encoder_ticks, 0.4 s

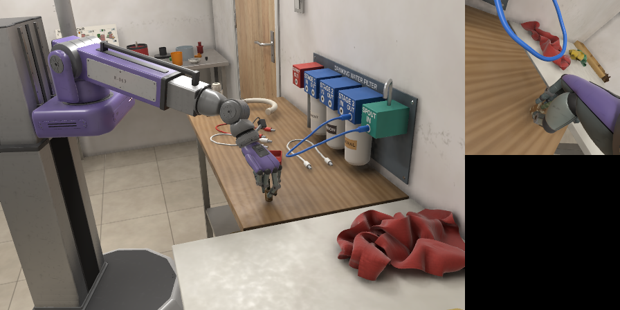R joints 24 77 74 -20 -45 31, 626 -296 837, -3 -2 -100, 70 -71 0, 14, tips 16 32 122, 24 61 123, 6 61 123, -8 29 64, -17 31 56. Torso joints 660. Base. Camera 637 -1328 1415, -9 91 -41, 100 7 -6
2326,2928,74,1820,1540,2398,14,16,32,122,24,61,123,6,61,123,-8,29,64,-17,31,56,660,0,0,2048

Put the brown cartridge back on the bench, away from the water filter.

2324,2922,77,1816,1545,2404,0,17,42,119,23,57,122,6,56,121,-8,29,63,-17,31,57,660,0,0,2048
